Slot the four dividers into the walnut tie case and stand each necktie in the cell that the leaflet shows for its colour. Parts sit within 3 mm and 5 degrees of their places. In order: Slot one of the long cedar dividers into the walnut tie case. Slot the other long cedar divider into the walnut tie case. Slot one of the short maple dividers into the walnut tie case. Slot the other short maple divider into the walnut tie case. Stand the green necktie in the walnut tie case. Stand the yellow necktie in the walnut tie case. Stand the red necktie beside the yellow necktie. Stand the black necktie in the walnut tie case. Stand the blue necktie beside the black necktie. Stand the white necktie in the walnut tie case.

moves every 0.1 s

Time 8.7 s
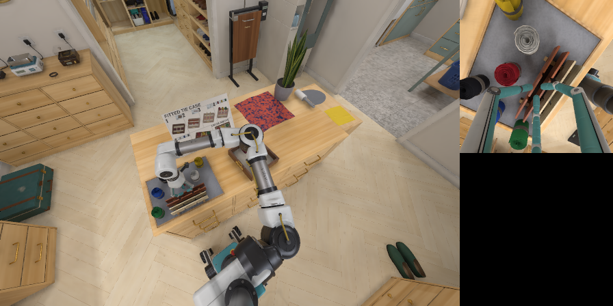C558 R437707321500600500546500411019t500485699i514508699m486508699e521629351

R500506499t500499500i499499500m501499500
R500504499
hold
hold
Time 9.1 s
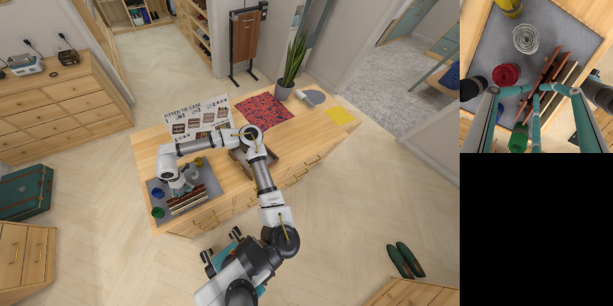C558 R438709321500600500546500411016t500485699i513507699m487507699e521630351

hold
hold
R498503498
R497508498e498502500
R497512498
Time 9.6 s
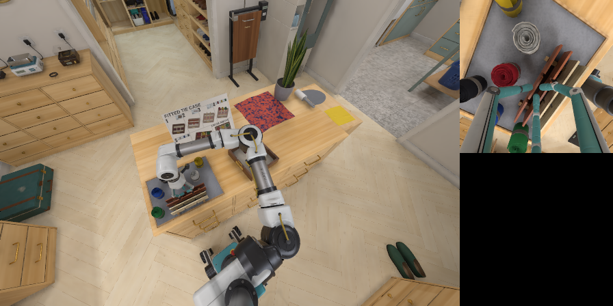C558 R437711321500600500546500411017t500484699i513507699m487507699e520631351

R498514498t500502500i498499500m502499500
R499513498t500504500i496498500m504498500
R499511498t500504500
R499507499t500504500i496498500m504498500
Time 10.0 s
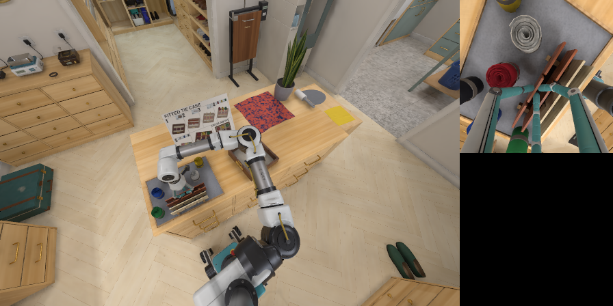C558 R437715321500600500546500411009t500488699i509505699m491505699e520632351

R500504499t500504500i496498500m504498500
R500502499t500499500m504498500
Rt500499500i501500500m504497500
Rm504497500
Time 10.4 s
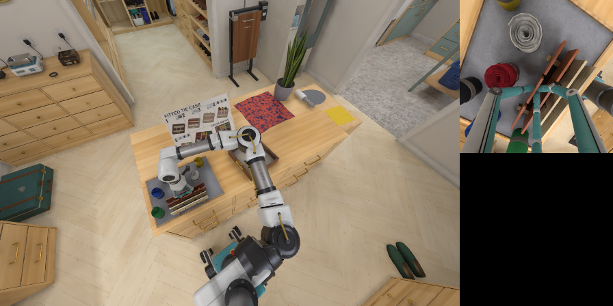C558 R437716321500600500546500411005t500488700i507505700m495504700e519633352

Rt500505499i495497498m504497498
Rt500511496i486492494m511493494
Rt500516494i480488491m517489490
R500497499t500516493i480488490m519488490
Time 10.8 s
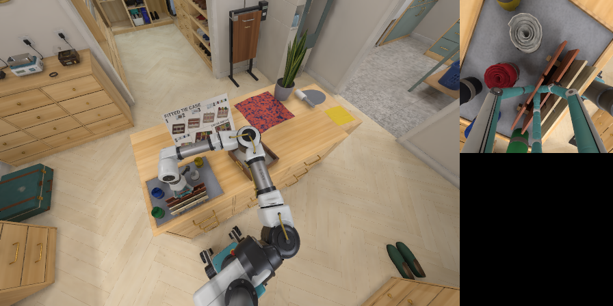C558 R437716321500600500546500411001t500490699i505503698m497503699e519633352

R500490498t500516494i481488491
R500480499
R501468499
R503460501500502500500
